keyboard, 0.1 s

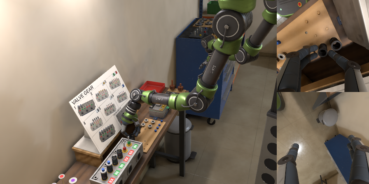R 438 908 1801, -12 96 26, -67 -27 69, 126, tips 0 -75 146, 12 74 147, -12 74 147. L -110 972 1228, 3 100 1, -88 3 -48, 27, tips 0 23 145, 12 -22 146, -12 -21 146. Base. Camera 1867, -4 50 87, 100 8 0

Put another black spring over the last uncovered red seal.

L> x1
